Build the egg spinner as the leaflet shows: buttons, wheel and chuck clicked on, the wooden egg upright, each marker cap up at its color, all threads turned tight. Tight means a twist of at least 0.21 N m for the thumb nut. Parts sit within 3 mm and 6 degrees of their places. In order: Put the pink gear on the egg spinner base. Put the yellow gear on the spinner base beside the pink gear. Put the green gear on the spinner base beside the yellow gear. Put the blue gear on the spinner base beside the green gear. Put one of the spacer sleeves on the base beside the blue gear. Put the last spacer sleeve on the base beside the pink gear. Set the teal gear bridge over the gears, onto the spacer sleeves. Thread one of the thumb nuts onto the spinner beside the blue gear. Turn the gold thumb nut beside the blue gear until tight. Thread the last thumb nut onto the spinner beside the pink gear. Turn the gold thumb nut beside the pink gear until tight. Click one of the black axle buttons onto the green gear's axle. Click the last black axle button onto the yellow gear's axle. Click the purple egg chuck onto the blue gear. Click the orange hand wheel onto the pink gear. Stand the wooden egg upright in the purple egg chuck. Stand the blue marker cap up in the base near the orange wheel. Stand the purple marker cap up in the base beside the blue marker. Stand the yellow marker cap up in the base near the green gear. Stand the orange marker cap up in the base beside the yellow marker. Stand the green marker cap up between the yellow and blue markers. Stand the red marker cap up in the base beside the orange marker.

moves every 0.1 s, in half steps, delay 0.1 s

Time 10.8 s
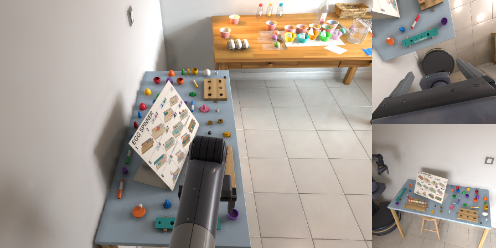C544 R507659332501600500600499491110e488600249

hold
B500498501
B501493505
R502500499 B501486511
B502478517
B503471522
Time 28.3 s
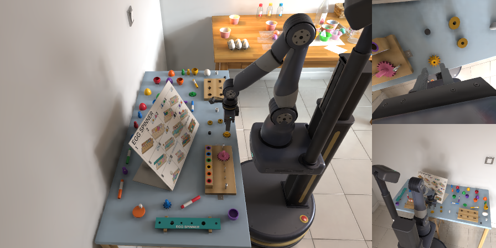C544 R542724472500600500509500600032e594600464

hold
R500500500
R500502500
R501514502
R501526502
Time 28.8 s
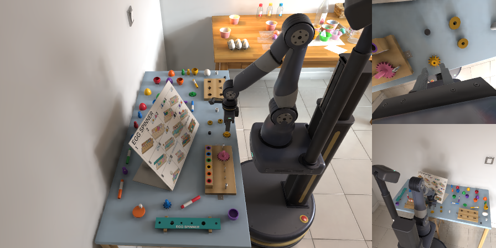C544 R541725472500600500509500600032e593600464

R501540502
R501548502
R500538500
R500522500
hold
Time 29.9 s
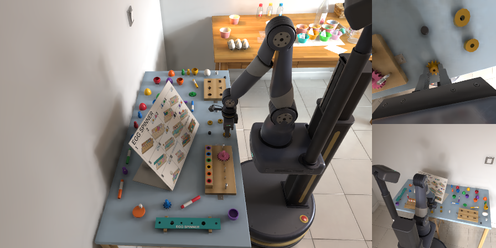C544 R541736472500600500509500600019e579602466

hold
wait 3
R500490500500496500500
R498480496500492500500
R498466486500484500500
R495452476500474500500
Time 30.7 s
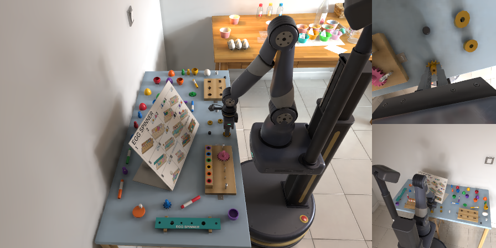C544 R541734472500600500507500600016e582602466

R494438463500462500500
R491432453497452499500
R489436443497444499500
R487448435499442498500
R486464427500442500500
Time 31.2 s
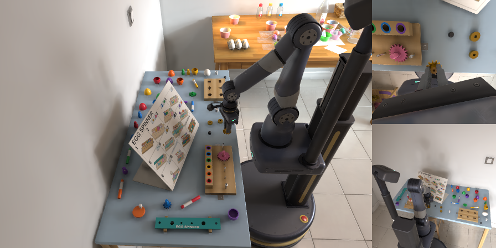C544 R539718461500600500468500595016e599600463

R484478419498440501500
R483496413497440499500
R483512413497442499500
R484524415497444499500
R486532423498448501500
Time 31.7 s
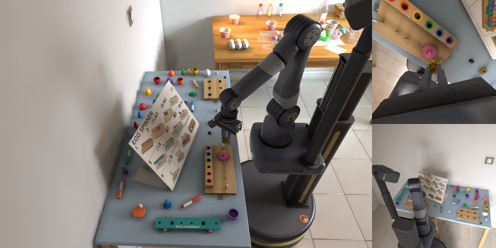C544 R535713439500600500423500564016e595600461

R487534440498458501500
R491532458498468501500
R495524476498482501500
R498518487500492500500
hold
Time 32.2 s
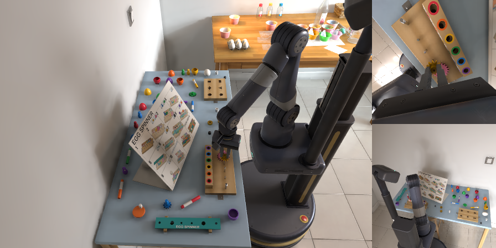C544 R532721424500600500406500533016e583602453

hold
hold
hold
hold
R500500504
hold
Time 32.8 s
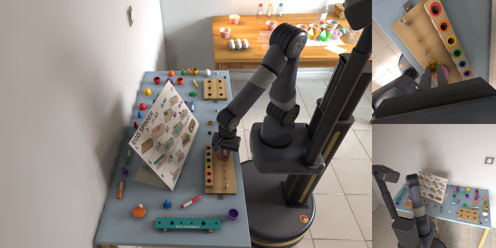C544 R532722423500600500405500532016e582602452

R501498502
hold
hold
R501500502500498500500
R500502500500494500500
R502504499500490500500
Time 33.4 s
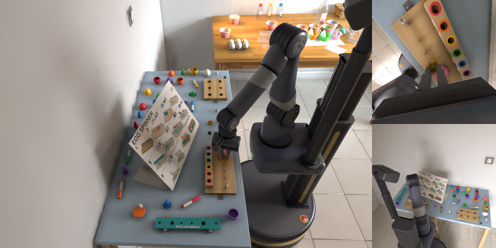C544 R532722423500600500405500531016e582602452

R502506499
R500508500
R500510500
R501510502500498500500
R501510502
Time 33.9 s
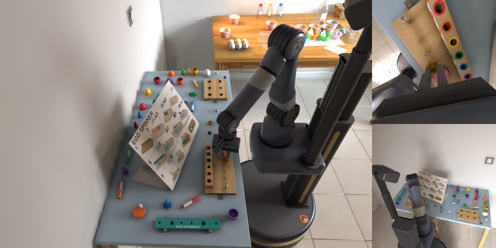C544 R532725423500600500404500527016e580603451

R501510502500500500500
R500510500
R500510500
R501510502
R501510502
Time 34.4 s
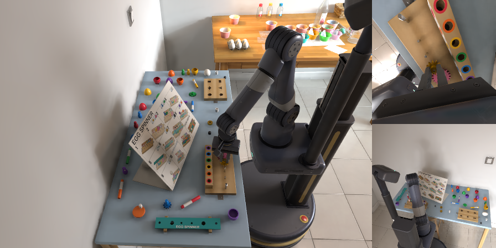C544 R532728423500600501404500527016e578603450

R499510503
R501510502
R501510502
R500510500
R500508500
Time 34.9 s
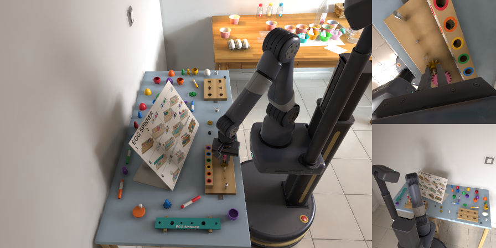C544 R532731423500600500404500527016e576604448

R501504502500500500513
R501502502
hold
hold
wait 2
R499490507500502500500
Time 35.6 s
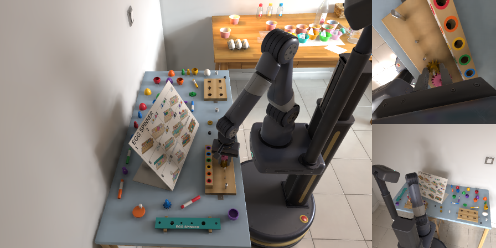C544 R532732423500600501404500527029e574605448

R498478514500506500500
R493462532500510500500
R488450550500516500500
R484442569500522500500
R481442586500526500504
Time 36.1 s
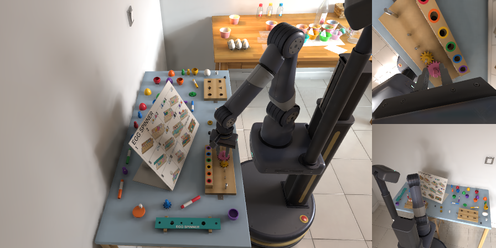C544 R530723431500600500407500536029e581602453

R476456600500530500500
R473472608502530499500
R471486613502530499500
R472496615502530499500
R471500617503530501500
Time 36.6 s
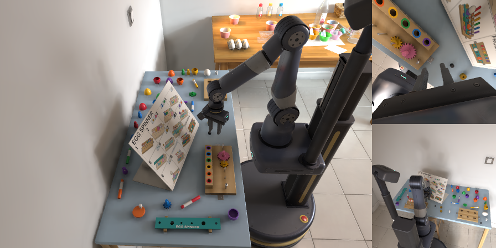C544 R523714460501600500420501560033e587601462

R472502619503530501500
R472502619503532501500
R472502619502532499500
R472500619500530500500
R470502620500530500500
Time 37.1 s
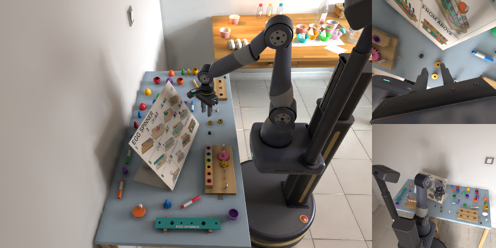C544 R516714492501600500441501581033e579602469

R472502619502530499500
R471502617503530501500
R471502617503530501500
R471504617502530499500
R471508617502530499500
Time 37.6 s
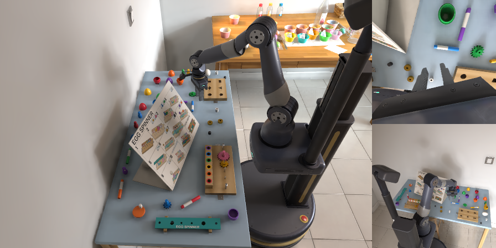C544 R508714524501600499467501594033e568608483

R472512615503530501500
R474522609501530502500
R475530602500528500500
R479536583502522499500
R486536560503516501500
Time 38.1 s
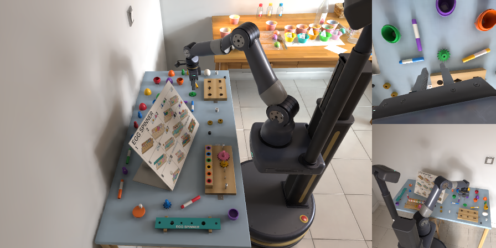C544 R501720554501600499493501600033e557621502

R492526535501510502500
R497516517501506502500
R498508505
hold
hold
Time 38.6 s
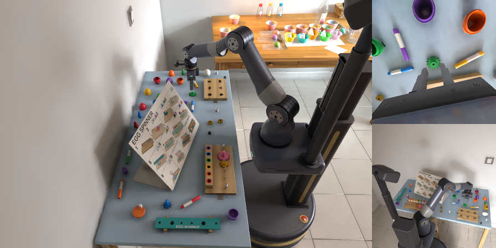C544 R500725561500600499500501600033e553628509

hold
hold
hold
R503498496
R502498495
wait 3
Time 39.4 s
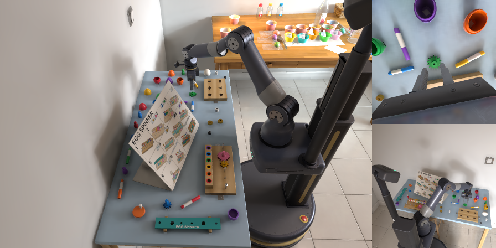C544 R500725560500600500500500600033e553627508

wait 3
R502510499
R502526499
R504540500
R505546497
R504536498502500499500
R502520499
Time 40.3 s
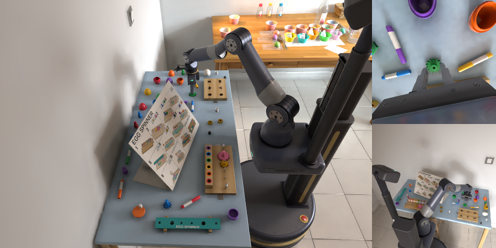C544 R500733560500600499500501600033e551630510

R502508499
hold
hold
R502498499500500500467
hold
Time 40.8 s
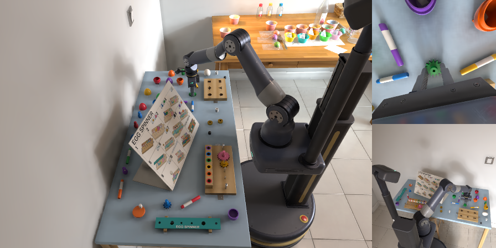C544 R500736560501600500500500600032e551631511

hold
hold
hold
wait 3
R502488495
R503478488500496500500
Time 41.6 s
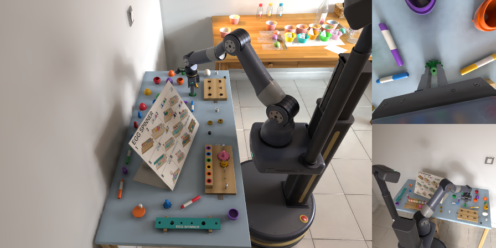C544 R500736560501600500500500600016e551631511

R506462475500492500500
R509448458500488500500
R515436438500480500500
R519434423498476501500
R521444408498474501500
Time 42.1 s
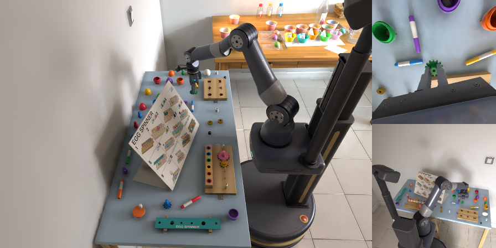C544 R503723549500600501488499599016e556622503

R523462399500474500500
R525478393500472500500
R525490389499472498500
R526496386499472498500
R526498386498472501500
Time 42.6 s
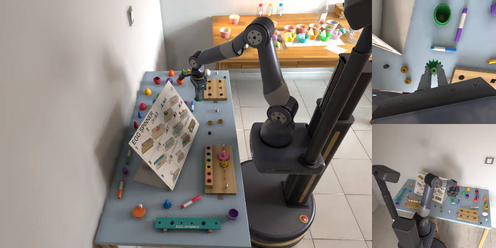C544 R509716520500600501463499593016e566609485

R527500383498472501500
R526500386497474499500
R526498386499474498500
R525498384500472500500
R525498384498472501500
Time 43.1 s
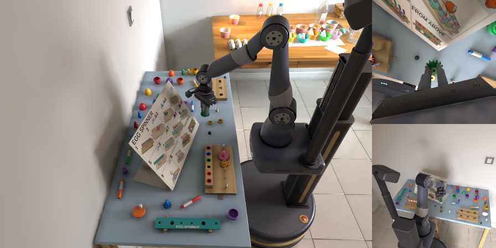C544 R516716488500600501440499580016e576603471

R524498387497474499500
R525500384497472499500
R525500384498472501500
R523498385498472501500
R523500385497474499500
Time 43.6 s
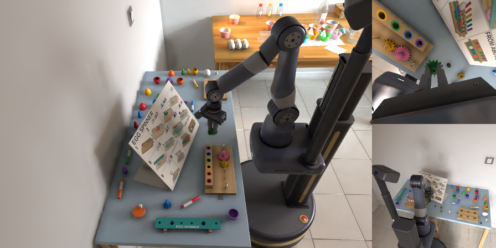C544 R522716456500600501421499561016e585601462

R525502384497474499500
R524504387499472498500
R523510390499472498500
R521516395497476499500
R517520415498480501500
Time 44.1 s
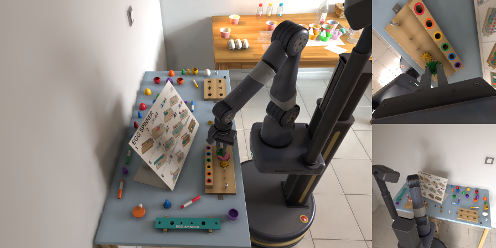C544 R529718426500600502408500539016e584601455

R512522437498484501500
R506518462
R500514482497496499500
hold
R500502500
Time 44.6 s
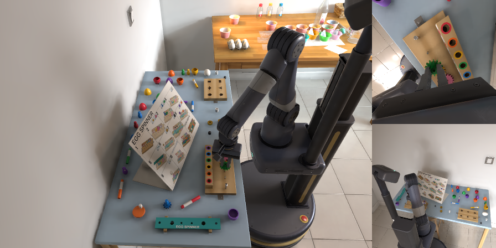C544 R531722413500600501404500529016e579603448

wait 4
R499498503
R500498504
hold
hold
hold
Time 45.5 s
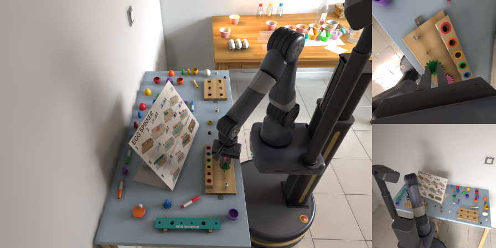C544 R531722413500600500404500529016e579603448

R501500502
R501504502
R501506502
R500508500502498499500
R500510500
R501510502
R501510502
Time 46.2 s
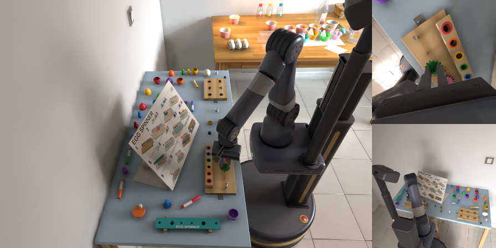C544 R531724413501600501404500528016e578604446

R501512502
R501510502
R501508502
R501510502
R501510502
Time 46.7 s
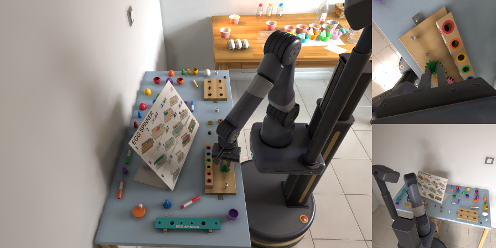C544 R531727413501600501404500528016e576605445

R501510502
R501508502
R501510502
R500510500
R500508500
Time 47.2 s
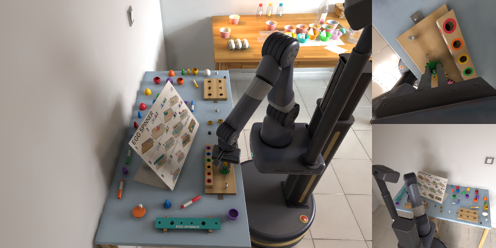C544 R531730413501600501404500528016e574606444

R501506502
R501504502498500501512
hold
hold
hold
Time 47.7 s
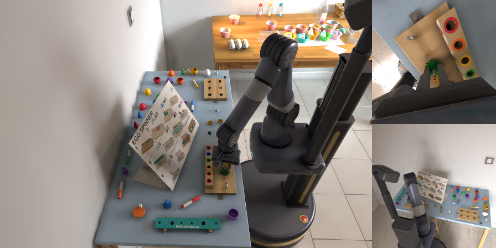C544 R531732413500600501404500528025e573606443

hold
hold
R497490499500502500500
R492476497
R481460492500504500500
R467450482500506500500
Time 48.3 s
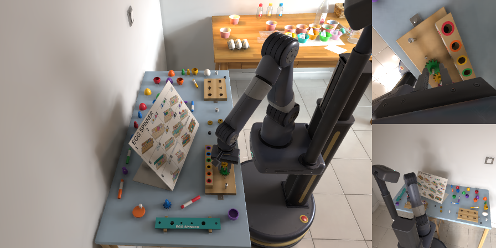C544 R530729412500600501404500530028e574606444

R448450469500508500500
R430458460500508500500
R416474453500510500500
R405488448500510500500
R399496446500510500500
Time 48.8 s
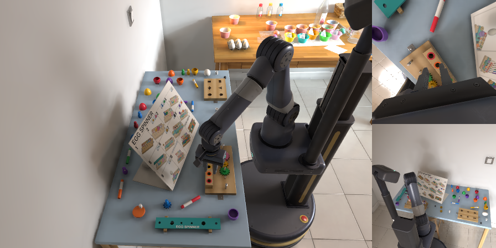C544 R512718402501600501407500537028e569608441

R401498445499510503500
R400500443499512503500
R400502443498510501500
R405508448498510501500
R411514451499510503500
